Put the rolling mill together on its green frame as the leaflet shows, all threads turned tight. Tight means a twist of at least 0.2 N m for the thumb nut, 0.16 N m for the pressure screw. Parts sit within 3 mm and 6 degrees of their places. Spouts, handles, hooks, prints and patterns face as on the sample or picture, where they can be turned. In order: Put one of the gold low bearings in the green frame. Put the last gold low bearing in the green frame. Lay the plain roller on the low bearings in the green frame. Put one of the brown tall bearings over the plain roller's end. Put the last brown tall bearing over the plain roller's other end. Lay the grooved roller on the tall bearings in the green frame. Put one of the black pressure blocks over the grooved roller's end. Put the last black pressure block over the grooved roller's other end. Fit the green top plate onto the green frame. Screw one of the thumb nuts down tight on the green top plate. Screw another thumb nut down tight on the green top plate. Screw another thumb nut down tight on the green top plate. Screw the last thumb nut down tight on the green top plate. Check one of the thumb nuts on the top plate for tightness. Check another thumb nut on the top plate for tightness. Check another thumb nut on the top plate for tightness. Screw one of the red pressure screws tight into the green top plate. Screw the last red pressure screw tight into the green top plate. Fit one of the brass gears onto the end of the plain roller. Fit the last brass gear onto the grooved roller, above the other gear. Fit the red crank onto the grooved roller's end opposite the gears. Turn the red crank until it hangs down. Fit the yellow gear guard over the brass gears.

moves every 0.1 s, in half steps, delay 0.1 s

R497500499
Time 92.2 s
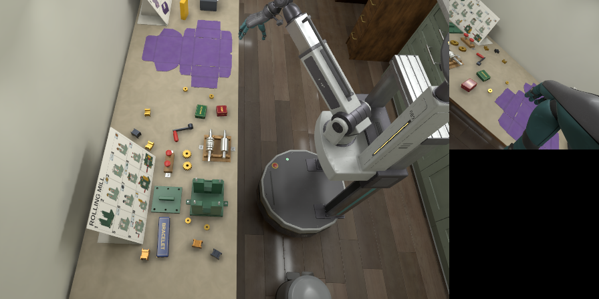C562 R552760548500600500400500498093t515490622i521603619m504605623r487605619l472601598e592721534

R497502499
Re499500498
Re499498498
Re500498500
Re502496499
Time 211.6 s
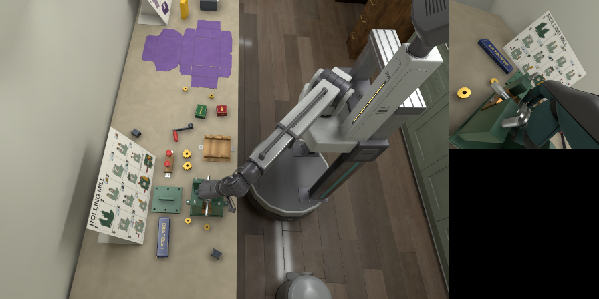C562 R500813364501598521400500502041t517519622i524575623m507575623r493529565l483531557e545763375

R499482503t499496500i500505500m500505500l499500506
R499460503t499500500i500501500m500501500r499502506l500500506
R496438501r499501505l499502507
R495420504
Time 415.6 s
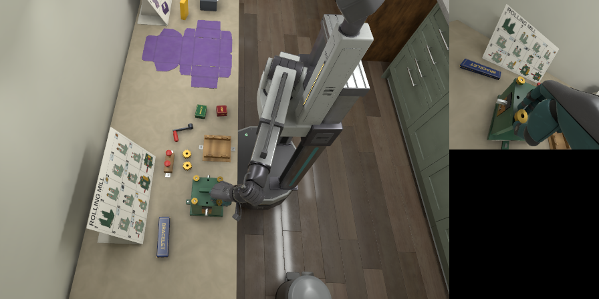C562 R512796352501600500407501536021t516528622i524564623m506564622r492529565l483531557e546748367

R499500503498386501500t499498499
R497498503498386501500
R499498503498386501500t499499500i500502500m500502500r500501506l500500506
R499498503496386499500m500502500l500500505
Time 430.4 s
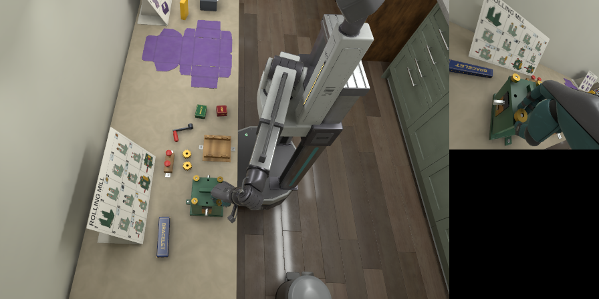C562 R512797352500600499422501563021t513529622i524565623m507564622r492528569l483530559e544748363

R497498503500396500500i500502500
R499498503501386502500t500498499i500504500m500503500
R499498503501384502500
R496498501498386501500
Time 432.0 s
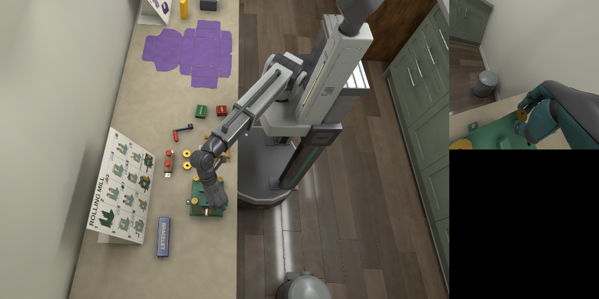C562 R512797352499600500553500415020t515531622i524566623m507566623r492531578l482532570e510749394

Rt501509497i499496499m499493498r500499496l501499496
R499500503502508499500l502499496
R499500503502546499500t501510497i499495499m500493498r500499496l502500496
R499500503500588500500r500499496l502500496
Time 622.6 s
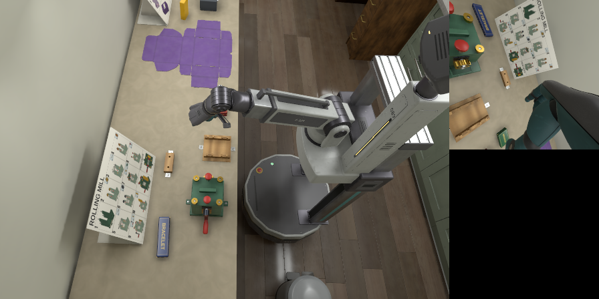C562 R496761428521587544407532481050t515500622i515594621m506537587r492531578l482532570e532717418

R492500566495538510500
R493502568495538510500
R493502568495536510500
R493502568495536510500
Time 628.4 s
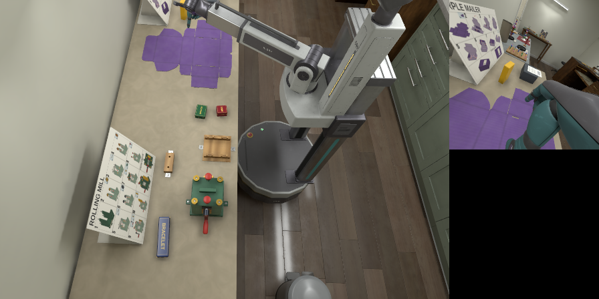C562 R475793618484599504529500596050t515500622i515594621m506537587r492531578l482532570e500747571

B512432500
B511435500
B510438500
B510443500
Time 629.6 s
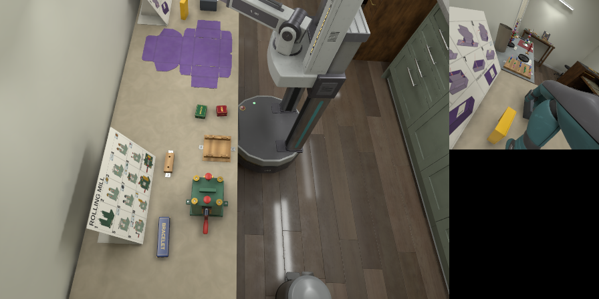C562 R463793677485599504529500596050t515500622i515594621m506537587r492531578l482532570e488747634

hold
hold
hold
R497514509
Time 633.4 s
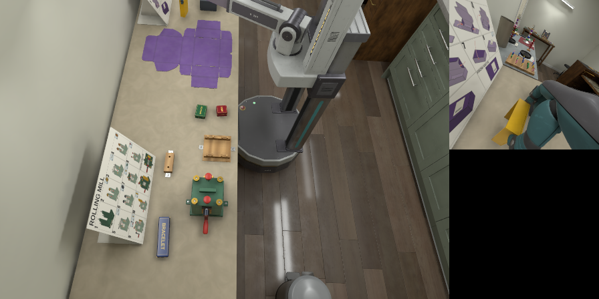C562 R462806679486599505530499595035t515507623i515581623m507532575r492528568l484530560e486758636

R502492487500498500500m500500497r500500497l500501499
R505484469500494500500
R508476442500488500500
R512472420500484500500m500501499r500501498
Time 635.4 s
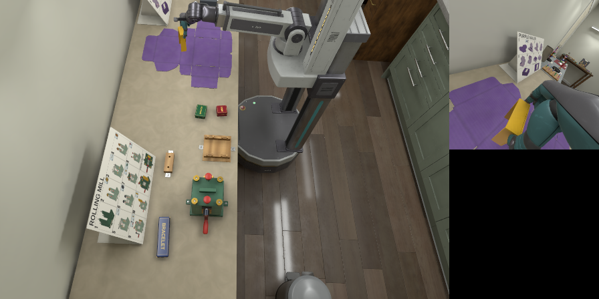C562 R464791587485599497473499596035t515507623i515581623m507533570r493529565l483531557e507746564

R500492391498482501500
R504492391498482501500
R511492391497482499500
R515492392497482499500
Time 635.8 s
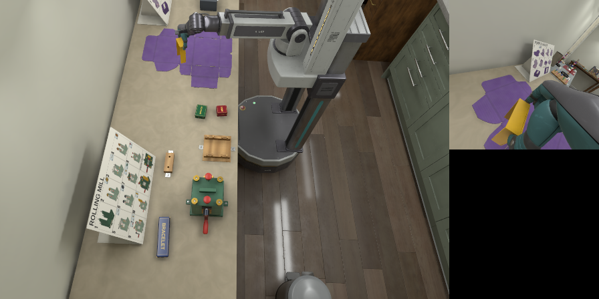C562 R464790564486599495461499592035t515507623i515581623m507533570r493529565l483531557e509745548

R517492391498482501500
R522492394498480501500
R528494394497480499500
R533494396499482498500
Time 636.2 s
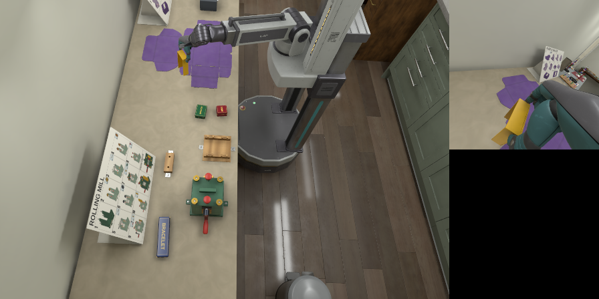C562 R468788541486599493449499586035t515507623i515581623m507533570r493529565l483531557e515744532

R536492398499482498500
R538492399497480499500
R543492402497478499500
R548494402497478499500
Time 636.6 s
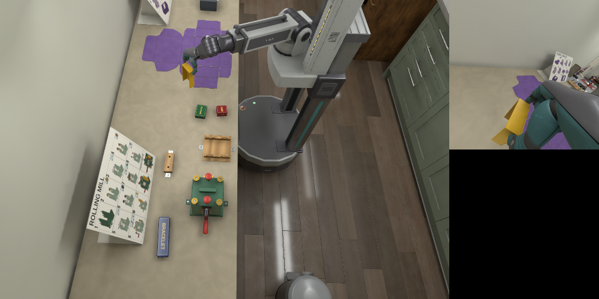C562 R476787519488599492438499579035t515507623i515581623m507533570r493529565l483531557e523742517

R548494402497478499500
R546494403497478499500
R539496401499478498500
R531496397500478500500
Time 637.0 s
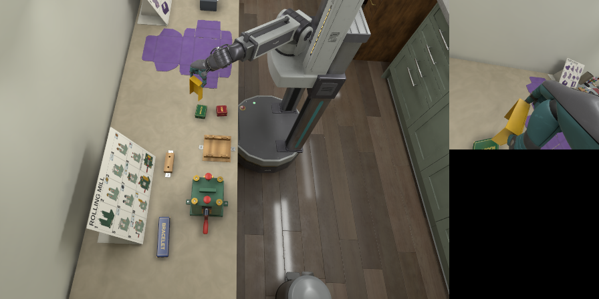C562 R486785497489599489426499568035t515507623i515581623m507533570r493529565l483531557e533741503

R522496394498480501500
R517498391497480499500
R513500393497480499500
R513500393497480499500
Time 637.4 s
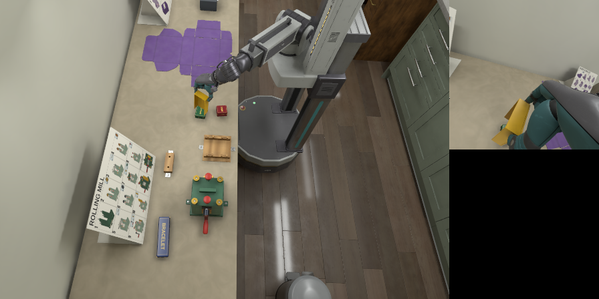C562 R492785475491599488417499556035t515507623i515581623m507533570r493529565l483531557e537741487

R512500391497480499500
R512500391497480499500
R512502391498480501500
R512506391500478500500
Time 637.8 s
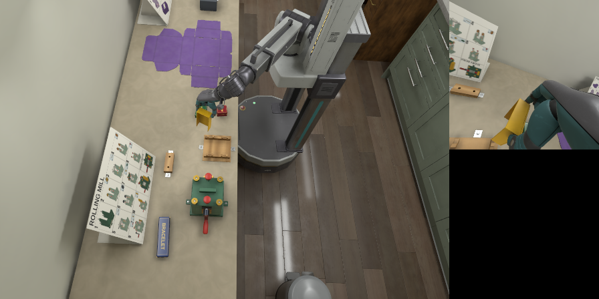C562 R495785451493599487410500544035t515507623i515581623m507533570r493529565l483531557e539740470

R511508393500478500500
R509512394497480499500
R509514394497480499500
R509518394498480501500
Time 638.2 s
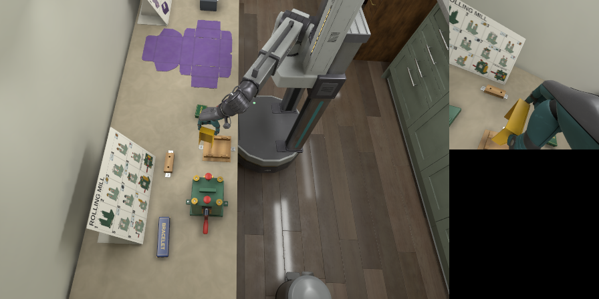C562 R498787428495599486404499530035t515507623i515581623m507533570r493529565l483531557e540742452

R510526396498480501500
R507534399497480499500
R503540406497480499500
R500546418498482501500
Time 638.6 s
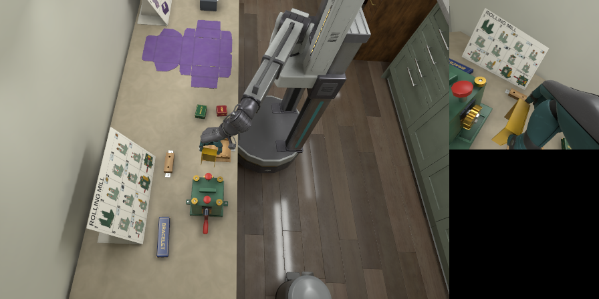C562 R501793405497599486401500515035t515507623i515581623m507533570r493529565l483531557e541746435

R500540441498486501500
R499530465497492499500
R497516484
hold
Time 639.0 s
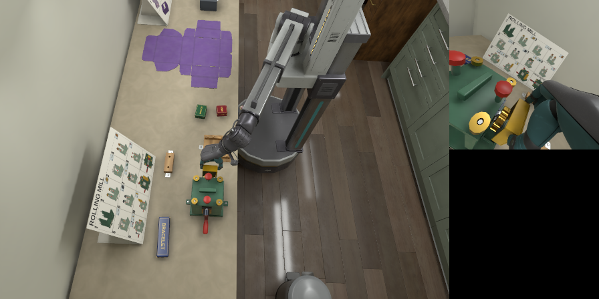C562 R501801392499599485400500505035t515507623i515581623m507533570r493529565l483531557e540753424

hold
hold
hold
hold
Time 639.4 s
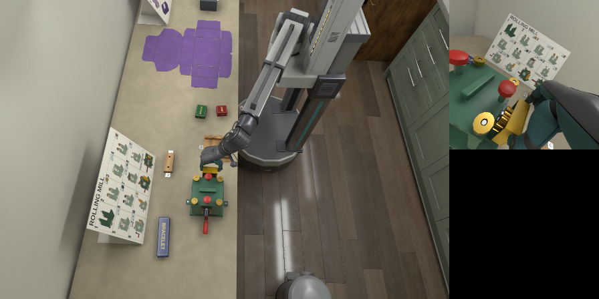C562 R501802391499599485400500505035t515507623i515581623m507533570r493529565l483531557e540754424

R497498503
R496496506
hold
hold
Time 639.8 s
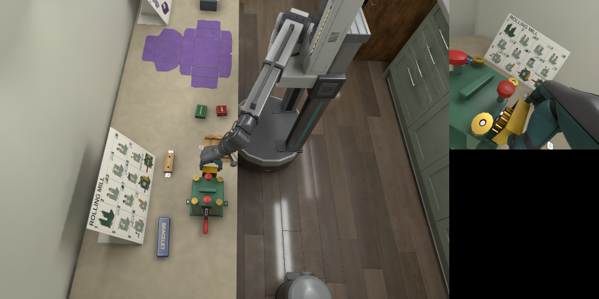C562 R501802391499599484400500505035t515507623i515581623m507533570r493529565l483531557e540754424

hold
R497500499
R494500496502498499500
R492502490501498497500
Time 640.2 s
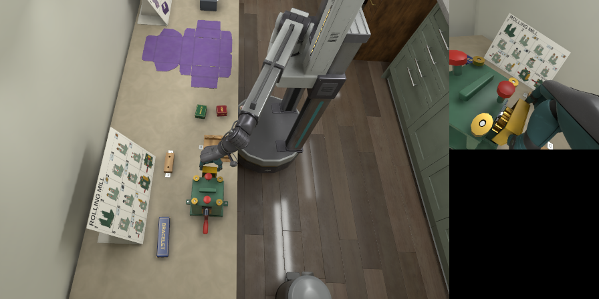C562 R501802391499599485400500505035t515507623i515581623m507533570r493529565l483531557e540754424

R492504488501500496500
R492504490
R494502494501500497500
R495500497
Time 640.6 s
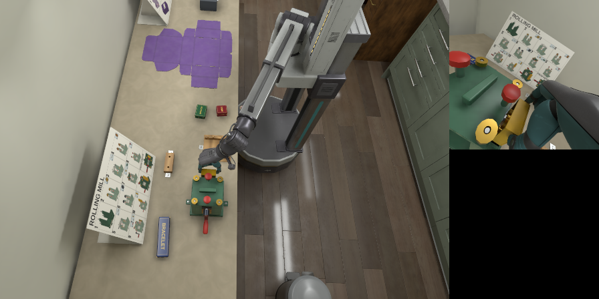C562 R500803388501599486400502505035t515507623i515581623m507533570r493529565l483531557e538754421

hold
R499500503
R499502503
R499508503
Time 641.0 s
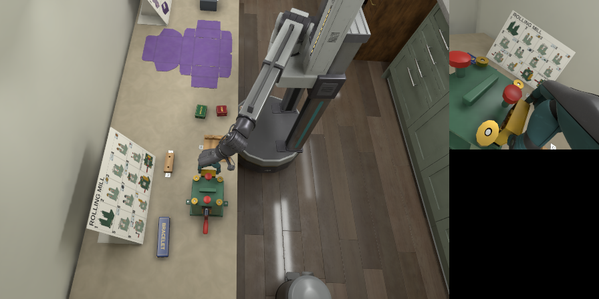C562 R499803388502599486400503504035t515507623i515581623m507533570r493529565l483531557e537754421

R496512501
R496512501
R499512503t499518498r499500498
R499516503
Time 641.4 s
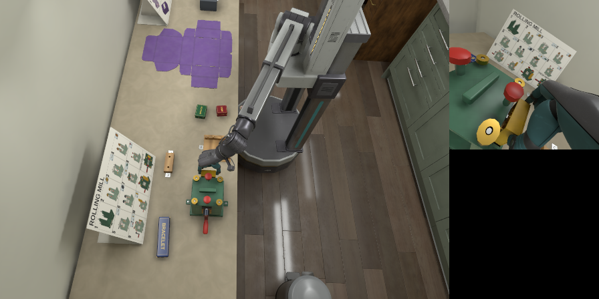C562 R499805388502599486400503504035t515506623i515580623m507533570r493529565l483531557e537756420

R498516501
hold
hold
R498502501
R499496503
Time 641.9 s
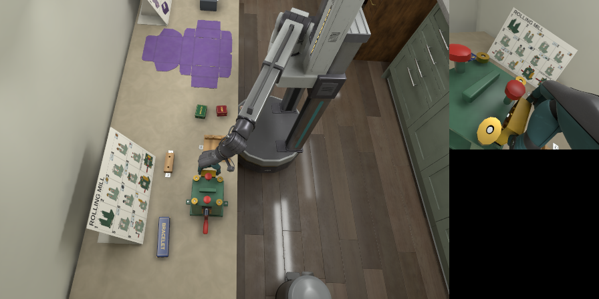C562 R499806388502599486400503504035t515507623i515581623m507533570r492529564l483531557e537757420

R499488503
R497478503
R497478503t502518498l501500500
R499484503
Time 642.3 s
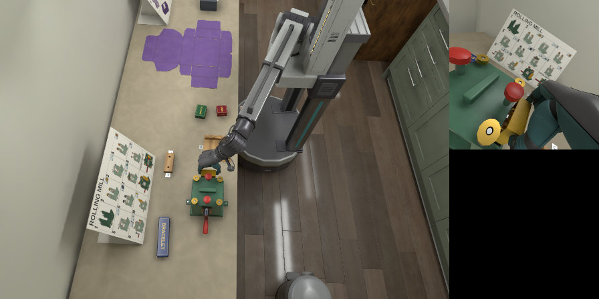C562 R499804388502599486400503504035t513507623i515581623m507533570r492529564l483531557e537755421

hold
hold
hold
hold
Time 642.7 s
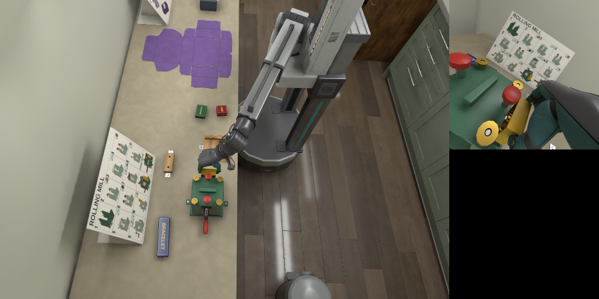C562 R499802388502599486400503504035t514507623i515581623m507533570r492529564l483531556e537753421

hold
R496500501
R496504501499500498500
R498510501
R498514501499500498500
R498514501
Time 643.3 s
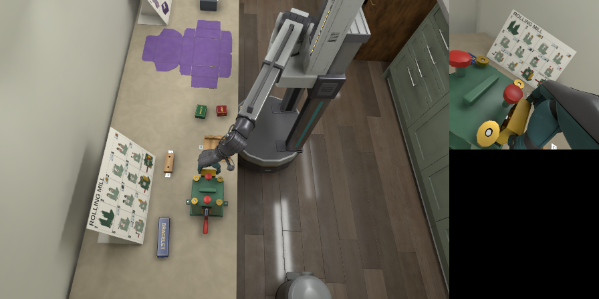C562 R499804388503599486400503504035t514507623i515581623m507533570r492529564l483531556e537754420

R497514503
R497514503
R499512503t503518498
R498514501
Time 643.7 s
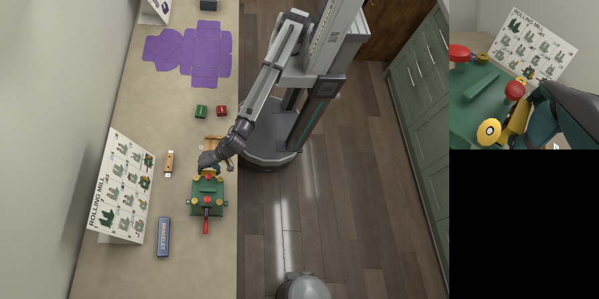C562 R499806388503599486400504504035t515507623i516581623m507533570r492529564l483531556e536757420

R498514501
R498510501
hold
hold
R497502503
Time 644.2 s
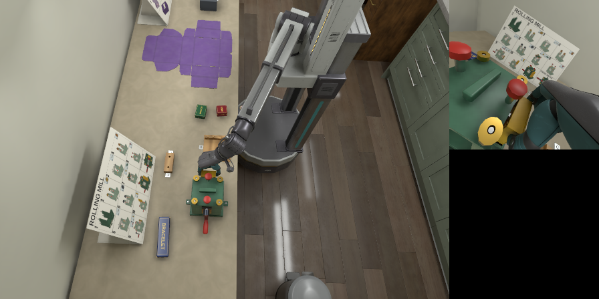C562 R499808388503599486400504504035t516507623i516580623m507533570r492529564l483531556e536758420

R497496503t500518498
R498488501
R498478501
R499476503
R499484504
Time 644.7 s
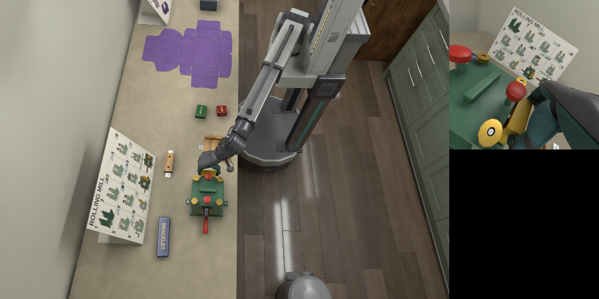C562 R499806387503599486400504504035t516507623i515581623m507533570r492529564l483531556e536756420

R499492503
hold
hold
hold
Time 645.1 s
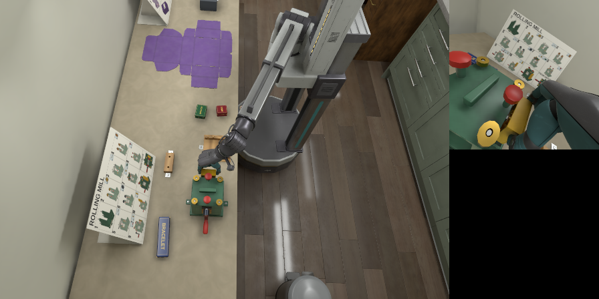C562 R499804388503599486400504504035t516507623i515581623m507533570r492529564l483531556e537754420

hold
R497502503499500498500
R497506503
R497510503499502498500
R499512503
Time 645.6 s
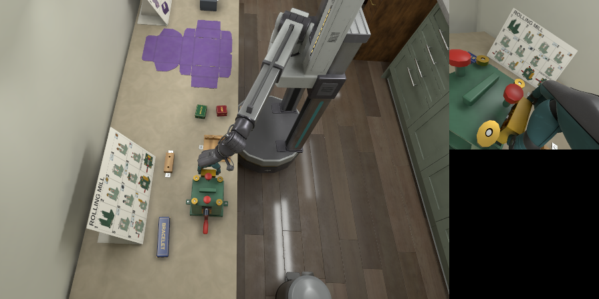C562 R499805388504599486400505505035t516507623i515581623m507533570r492529564l483531556e536755420

R499514503497500499500
R497514503
R497514503499500498500
R499512503
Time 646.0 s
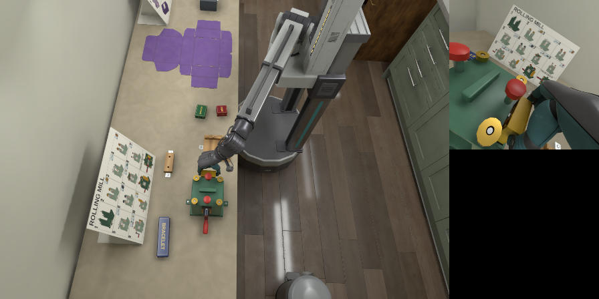C562 R499808388504599484400505505035t516506623i515580623m507533570r492529564l483531556e536757421

R497514503
R496512501t499518498
R494510502
hold
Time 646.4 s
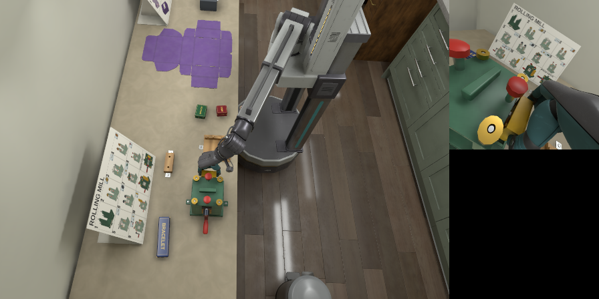C562 R500809388505599484400506505035t516506623i515580623m507533570r492529564l483531556e536758421

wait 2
R497504503
R497502503
R499498503
R499494503
R501494502
R501494502
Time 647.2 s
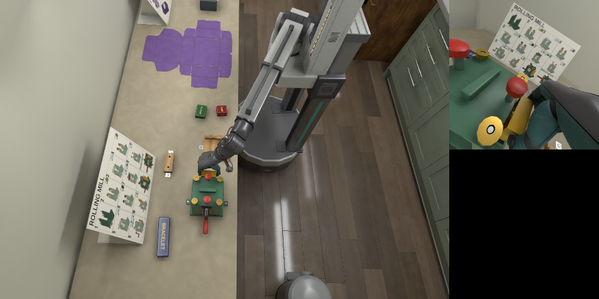C562 R499809388505599485400506505035t515507623i516581623m507533570r492529564l483531556e536758421

R501494502
hold
hold
hold
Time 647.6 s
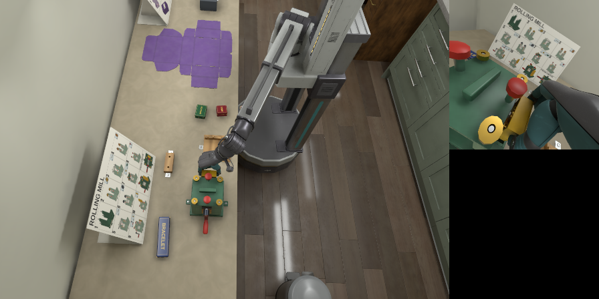C562 R500808388505599485400506505035t515507623i516581623m507533570r492529564l483531556e536758421

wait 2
R497498503
R497498503501500496500
R496498501500502494500
R494498502500502494500
R494498502501500496500
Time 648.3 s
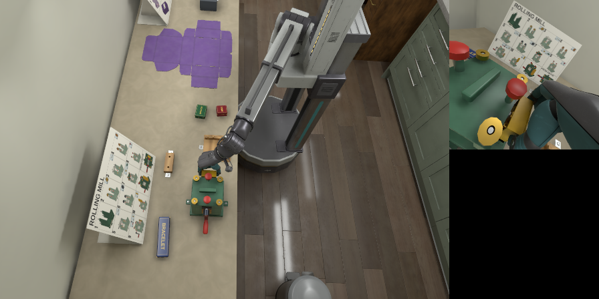C562 R500808388508599485401509506035t514507623i516581623m507533570r492529564l483531556e535757421

R496498501501500496500
hold
R497500503
R497502503
